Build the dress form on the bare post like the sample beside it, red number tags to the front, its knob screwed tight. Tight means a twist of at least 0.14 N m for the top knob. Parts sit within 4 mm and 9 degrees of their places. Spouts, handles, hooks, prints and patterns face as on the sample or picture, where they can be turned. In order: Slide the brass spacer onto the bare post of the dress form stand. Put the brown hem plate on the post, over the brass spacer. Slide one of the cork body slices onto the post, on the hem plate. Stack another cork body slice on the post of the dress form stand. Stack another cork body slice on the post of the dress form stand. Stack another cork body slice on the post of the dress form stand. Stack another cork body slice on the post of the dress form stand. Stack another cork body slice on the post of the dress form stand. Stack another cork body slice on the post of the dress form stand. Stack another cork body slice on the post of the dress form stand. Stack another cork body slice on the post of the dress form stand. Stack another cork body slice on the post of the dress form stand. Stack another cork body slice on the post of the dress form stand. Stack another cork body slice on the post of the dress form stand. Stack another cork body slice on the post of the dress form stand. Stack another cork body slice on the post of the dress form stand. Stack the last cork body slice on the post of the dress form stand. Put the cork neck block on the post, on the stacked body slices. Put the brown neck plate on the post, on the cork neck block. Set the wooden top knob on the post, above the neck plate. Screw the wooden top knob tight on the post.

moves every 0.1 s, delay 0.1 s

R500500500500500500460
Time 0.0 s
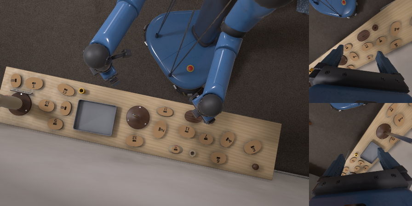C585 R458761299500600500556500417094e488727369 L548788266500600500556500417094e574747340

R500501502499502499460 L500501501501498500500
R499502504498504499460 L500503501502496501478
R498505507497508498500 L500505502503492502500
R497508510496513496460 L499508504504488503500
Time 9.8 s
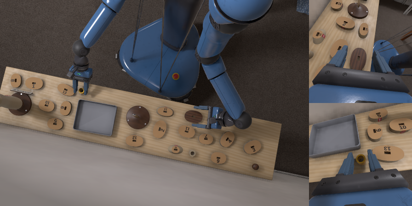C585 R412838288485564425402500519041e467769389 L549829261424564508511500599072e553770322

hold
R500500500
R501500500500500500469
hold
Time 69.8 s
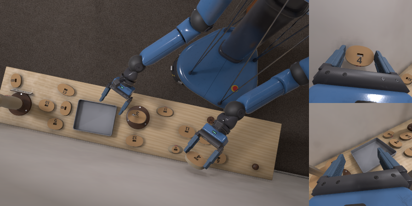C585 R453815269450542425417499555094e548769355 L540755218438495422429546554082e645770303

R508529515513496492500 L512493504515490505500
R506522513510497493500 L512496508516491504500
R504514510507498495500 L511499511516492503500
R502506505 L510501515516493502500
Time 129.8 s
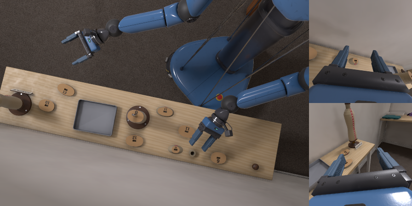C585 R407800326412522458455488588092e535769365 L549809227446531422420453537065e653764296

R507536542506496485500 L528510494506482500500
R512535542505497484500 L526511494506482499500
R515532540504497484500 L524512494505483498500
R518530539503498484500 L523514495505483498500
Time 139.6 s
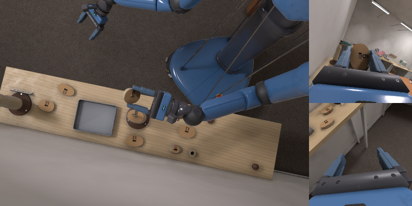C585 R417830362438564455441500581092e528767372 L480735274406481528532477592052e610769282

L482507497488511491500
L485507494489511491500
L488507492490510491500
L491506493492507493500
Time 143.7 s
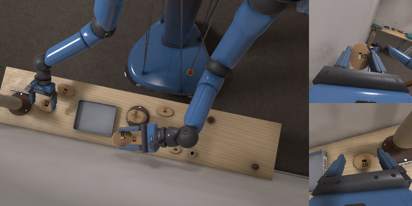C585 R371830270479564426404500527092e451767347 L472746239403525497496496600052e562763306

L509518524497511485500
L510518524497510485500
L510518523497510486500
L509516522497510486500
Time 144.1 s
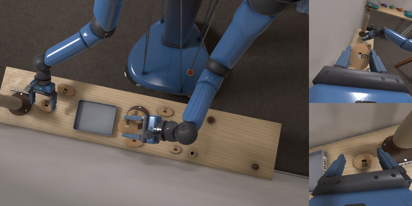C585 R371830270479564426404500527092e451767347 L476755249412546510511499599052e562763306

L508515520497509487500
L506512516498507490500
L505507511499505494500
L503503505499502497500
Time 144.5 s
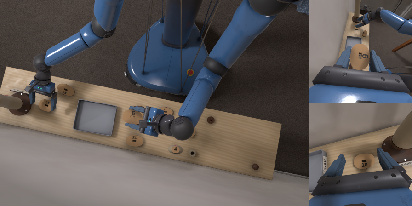C585 R371830270479564426404500527092e451767347 L479761258424562519524500597052e560763307

hold
hold
hold
L498503501
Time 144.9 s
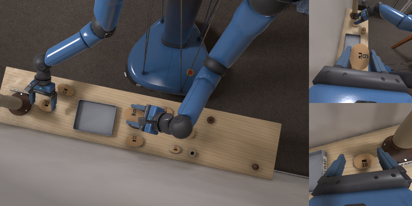C585 R371830270479564426404500527092e451767347 L480762259426564519526500597052e560763307

L496507502
L497510502
R500501500 L500511501
R498508499 L501514501
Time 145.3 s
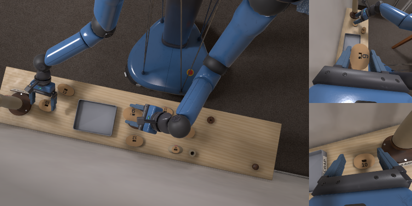C585 R371830270479564426404500527092e451767347 L479765260426564519525500597052e560763308

R496516499 L500517500500499500500
R495522499 L500519500
R496524499 L500521500
R497520499 L500527500
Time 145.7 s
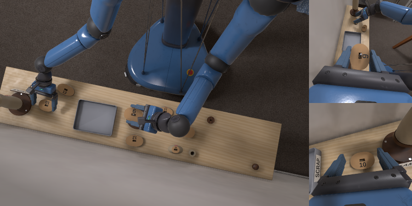C585 R369837269479564426404500527092e447766345 L479773260426564519525500597052e562765311

R500514500501501500468 L500532500
R501507501 L500538501
L500540500
L501533500
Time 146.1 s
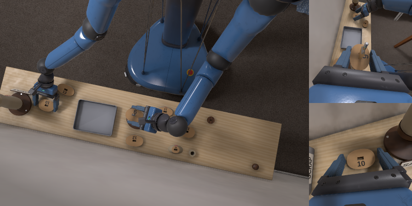C585 R369843269479565427404500528092e443764343 L479789260426564519525500597052e564766315

L501524500
L500515500
L500509500500500500518
R500500500 L500504500
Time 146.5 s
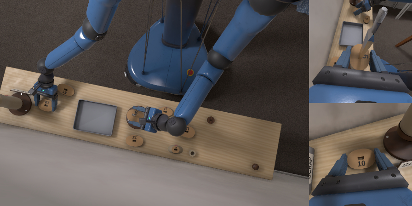C585 R369843269479565427404500528076e443764343 L479798260426564519525500597052e565767316

hold
L500501500500500499500
hold
L500499500
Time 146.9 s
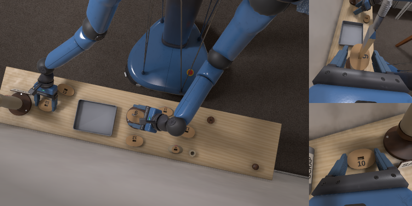C585 R369843269479565427404500528076e443764343 L479799260426564519525500597069e565767316

hold
hold
R500492500 L507494498
R500484498499500501500 L515489496
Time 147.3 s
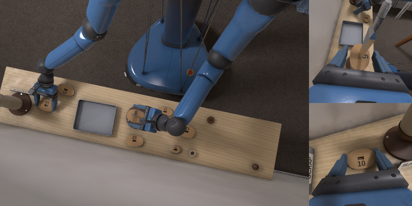C585 R369842269479565427404500528076e443764343 L479799260426564519525500597070e565767316

R502475493497499504500 L525489493
R504468487494499507500 L534494491
R506465482491500510500 L539508489
R509465479489500513500 L541522488500501500500
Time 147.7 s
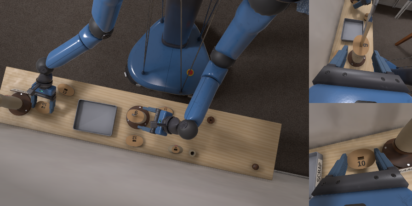C585 R370831265475558423404495528076e449766345 L491796256426564519525500597070e568767317

R511464479488501514500 L542529488
R512461480487501513500 L542530487
R513458483487502513500 L542530488500501500500
R515455486487503513500 L543530488
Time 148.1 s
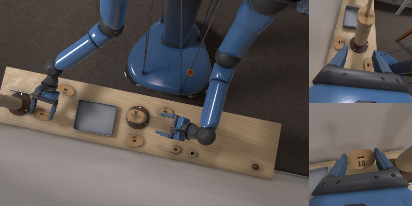C585 R374817257465540415406483530076e459769348 L508806252426564520526500597070e573768317

R517453489487504513500 L543530487
R518450490487505512500 L542530487500501499500
R518449492488506510500 L541529488
R518448493488507509500 L538526489
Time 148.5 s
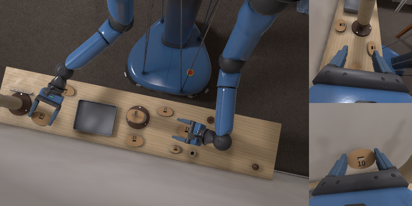C585 R381796252455516412413473540076e468770354 L527820247426564521527500596070e576767312

R519448494488508507500 L529520491
R520451495489508505500 L519513494
R516463497492507503500 L509507498
R511476498494505501500 L502502499
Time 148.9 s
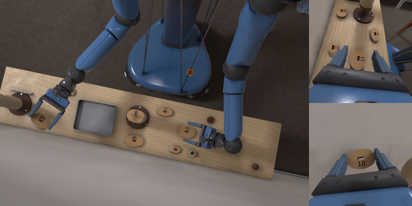C585 R390774250444496417421472555076e474770359 L540829243426564521527500596070e580764306

R509481498496503499500 L500500500
R509484498497503499500
R509484498497503499500
R516479497497504496500
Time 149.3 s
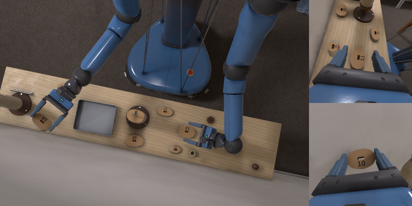C585 R395764249438490422425477562076e475770361 L541829243426564521527500596070e580764305

R528474494497505492500
R540476492498504489500
R546484491501502486500
R550493492505499485500
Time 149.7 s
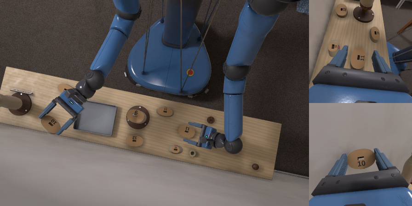C585 R409755246433497426427489567076e475770364 L541829243426564521527500596070e580764306

R551501494508496485500
R550505497510493486500
R550507499511492488500
R549508502511491489500
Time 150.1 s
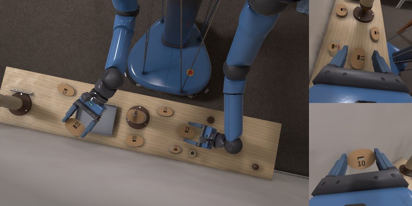C585 R431755245440521423421497561076e473770365 L541830243426564521527500596070e580764306

R548508504511490490500
R547508506511489491500
R546508509511488492500
R545507511511487493500
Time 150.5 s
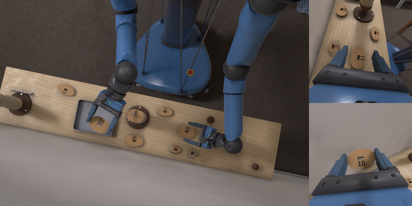C585 R450758247454539420413499550076e472770365 L541829243426564521527500596070e580764306

R544506513511487494500
R542506515511487495500
R539505516510487496500
R531504514509489497500
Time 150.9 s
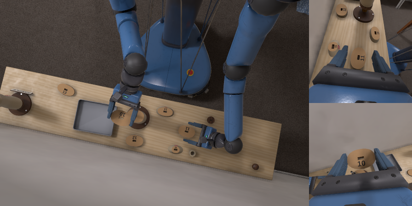C585 R473761254476558422404500529076e470770366 L541829243426564521527500596070e580764306

R521502510506492498500
R512501506503496499500
hold
hold
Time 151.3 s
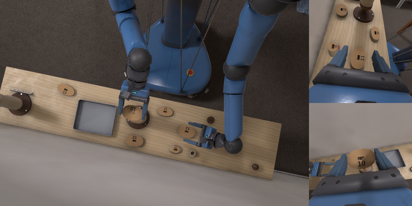C585 R481762258485564424402500519076e470770365 L541829243426564521527500596070e580764306

R499500500500500500500
hold
R500501498 L499503500
R500505496501500500500 L498508501
R501509496 L497515501
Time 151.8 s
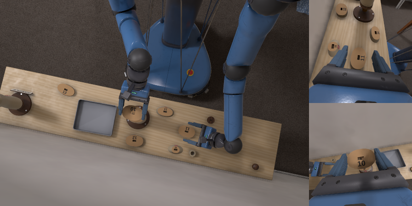C585 R481763258486564425402500519076e470770365 L540831243426564521527500596070e580764305

R500512498 L496521501500501500500
R500515500 L497521501
R500519500 L499516501
R500521500 L500511500
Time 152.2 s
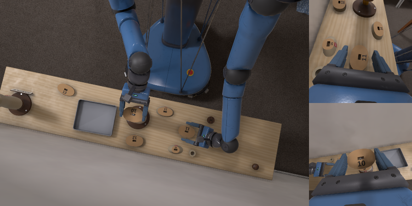C585 R481769257486565425402500519076e469769367 L539839243426564522528500596070e580762301

R500523501 L500509500
R500529501 L500506500500500500468
R500538500
R500539500
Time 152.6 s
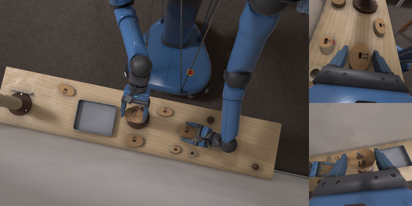C585 R481781257486565425402500519076e468769372 L539842243426564522528500596070e580761297

R500533501
R500524501
R500515501
R500508500500501500512
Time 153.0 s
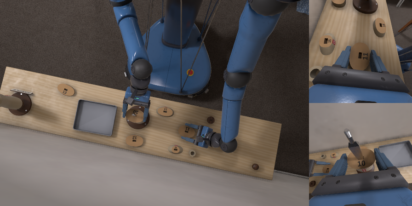C585 R481794257486565425402500519076e466768376 L539842243426564522528500596055e580761297

hold
hold
hold
hold
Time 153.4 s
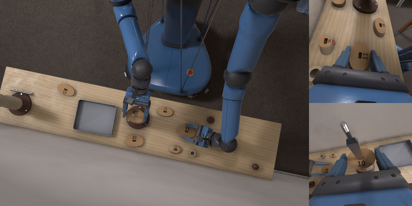C585 R481796257485565425402500519085e466768376 L539842243426564522528500596055e580761297

R500499500
hold
hold
hold
R501494507 L500493500
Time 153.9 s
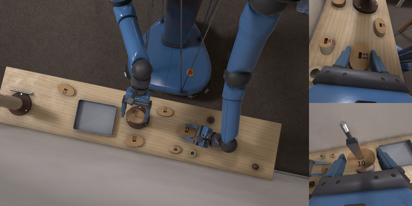C585 R481795257485565425402500519088e466768376 L539842243426564522528500596055e580761297

R502489515 L499485500
R499487524501502499500 L495476502
R492488529501506499480 L490468503499499500500
R480495528501511499500 L483460505
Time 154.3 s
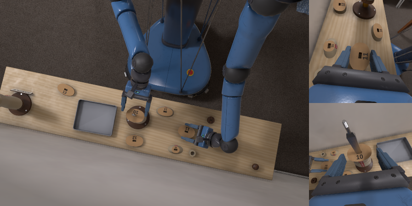C585 R481791264484566426402500522088e464766381 L538835243427565521528500596055e579763303

R469504526502515499500 L475456507500499499500
R463510523503517499500 L472454507
R462512520503518499500 L472454506
R463513518502519499500 L472454506500500500500
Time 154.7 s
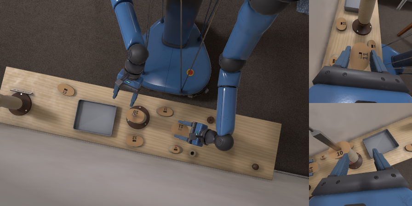C585 R467793275469568434410501543068e462764389 L527815246428566520527500596055e577767313

R464513515501519499500 L471454507500499499500
R465514513501519500500 L471454507
R466514512501519501500 L472454506500499500500
R467514510501519501500 L472454506
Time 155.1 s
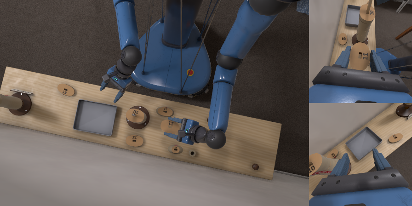C585 R451799281452570446426501567068e466763392 L515795249428567519525500597055e574767316

R468515508501519501500 L472454506500500499500
R468515506500519501500 L472455506500499499500
R469515505500519502500 L472455506
R469515505500519502500 L472458508500499500500
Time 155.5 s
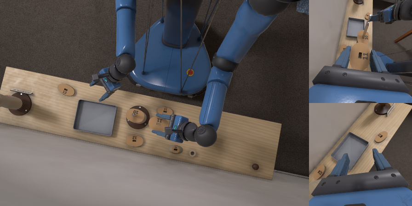C585 R436806284438569463448500586068e471765387 L502775251429569517524500597055e569766312

R470515505500519501500 L471463509500499500500
R470516506500519501500 L466476512501498502500
R470516506500518502500 L463490514501497504500
R470515505500518502500 L469498513501497504500
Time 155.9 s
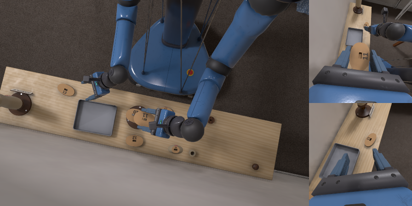C585 R423813287429568482475499597068e474768378 L488762256428567516521500598055e563763307

R471515505500519501500 L478500510500498503500
R471515506500519501500 L489501505500499502500
R471515506500519501500
R472515505500519501500
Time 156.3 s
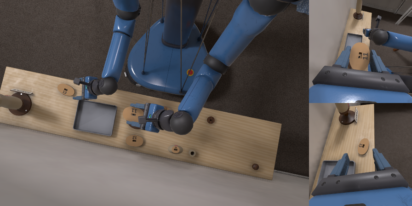C585 R409820289425566503504499600068e474770365 L480762259425565514519500598055e561764309

R472515505500518502500
R473515505500518502500
R476513505500516501500
R481510503500512500500
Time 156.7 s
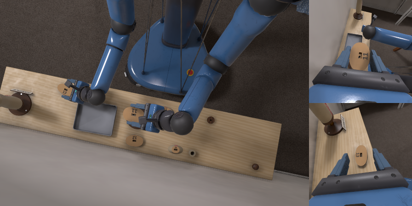C585 R397827291427565524531500595068e470770350 L480762259425565514519500598055e561764310

R488507502500509500500
R495503501
R499500501
hold
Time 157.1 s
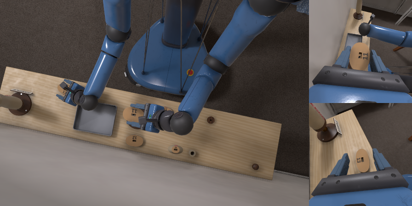C585 R392830291430564532541500591068e465769342 L480762259425565514519500598055e561764310

hold
L498504501
L497508502
L498510502
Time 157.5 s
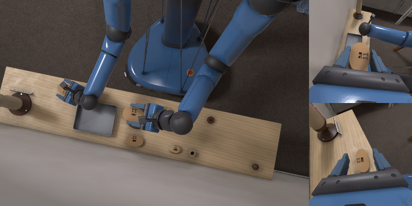C585 R392830292430564532541500591068e466769343 L480763259425565514519500598055e561764310

L500512501
L500516500
L500519500500500501500
L500520500
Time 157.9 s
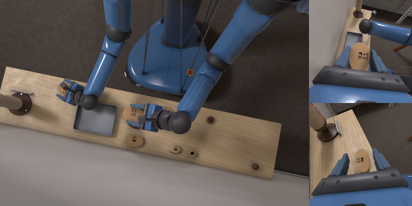C585 R392830292430565532541500591068e466769343 L479768260425565514519500598055e562765312

L500522500
L500529500
L500535500
L500532500
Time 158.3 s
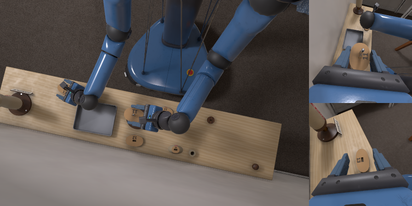C585 R393830291430564531541500591068e466769343 L479779260424564515519500598055e564766315

L500524500
L501516501
L501510501500500500512
L500505500
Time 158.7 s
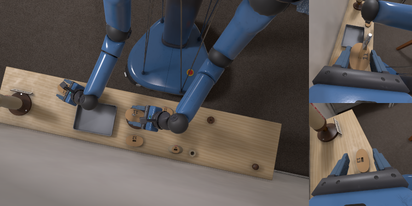C585 R392830291430564532541500591068e466769343 L479791260424564515519500598055e566767318

hold
hold
hold
hold
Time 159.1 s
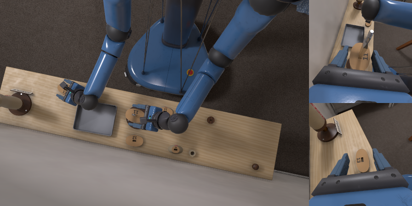C585 R392830292430564532541500591068e466769343 L479792260424564515519500598067e566767318

hold
hold
L506495499
L512490498
L519483497
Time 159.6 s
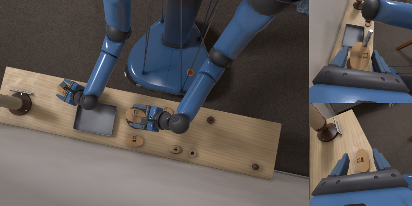C585 R392830292430565531541500591068e466769343 L481790259424564514519500598067e566767318

L523477498500500500496
L524469502500499500500
L522464506500498500500
L520463508501497500500
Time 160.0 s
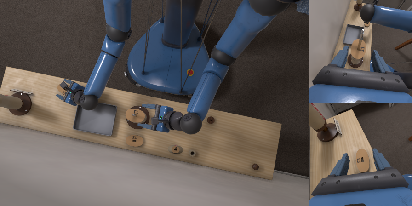C585 R392830291430564532541500591068e466769343 L489781259424564514518500598067e569768319

L517465509501497501500
L512473507
L508482505500499500500
L504491502
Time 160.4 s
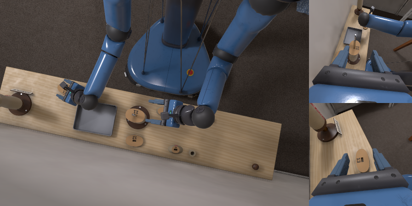C585 R392830292430564532541500591068e466769343 L497766263423563511514500599063e571768320

hold
hold
hold
B502496500
B508486499
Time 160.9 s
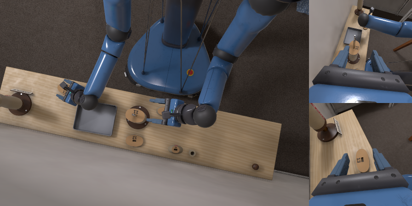C585 R392830291430564532541500591068e466769343 L498764263423563511514500599063e571768320

B516473499
B522462499
B525456498
B524458498
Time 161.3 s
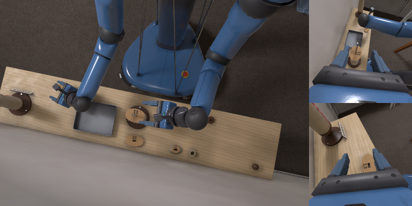C585 R382829288430564531541500591068e454769339 L488764260423563510514500599063e559768316

B520466499
B512479499
hold
hold
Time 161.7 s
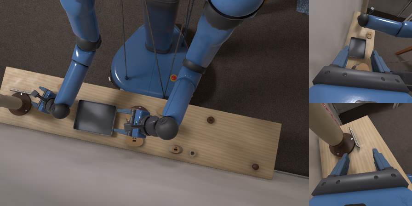C585 R362831282431565532542499591068e437769333 L467765253424564511514500599063e542768310

hold
hold
hold
hold
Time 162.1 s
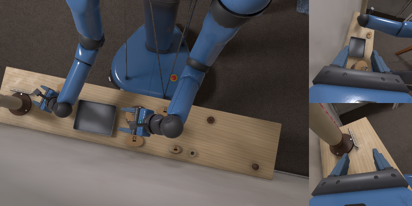C585 R366829283430564532542500591068e438769334 L471764254423563511514500599063e543768310

hold
hold
hold
hold
